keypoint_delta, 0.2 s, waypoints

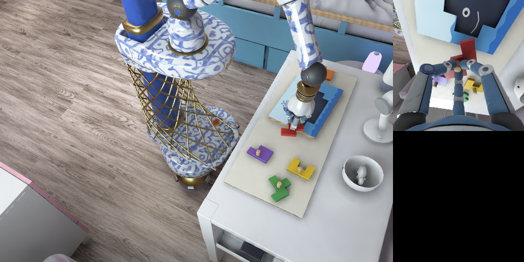R 269 953 688, -7 100 2, 62 6 -78, 9, tips 0 -14 146, 9 6 146, -10 7 147. Base. Camera 1729, -8 81 58, 100 10 0

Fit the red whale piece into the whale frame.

R539502539510501497489500504t500516491i482489487m520487486 B500500500
